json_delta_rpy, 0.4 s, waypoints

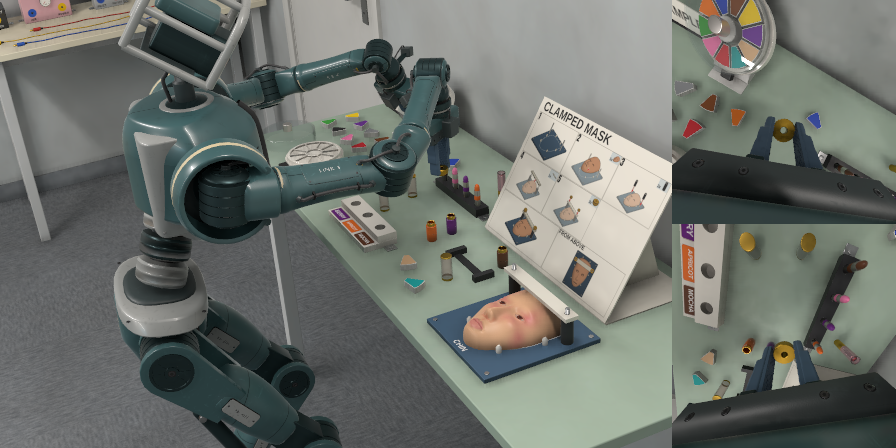R 534 46 130, 3 -1 -100, 80 60 2, 27. L 584 344 128, 45 22 -86, 43 -90 -1, 26. Base. Camera -92 -1734 1024, 19 86 -47, 96 -27 -11

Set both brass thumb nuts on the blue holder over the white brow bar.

{"right": {"position": {"x": -0.2, "y": 0.0, "z": 104.1}, "grip": 0.00}, "left": {"position": {"x": 0.1, "y": -0.5, "z": 104.6}, "rotation": {"roll": 0.0, "pitch": -0.1, "yaw": 0.0}, "grip": 0.00}, "base": {"forward": 0.0, "left": -0.1, "turn_left": 0.0}}
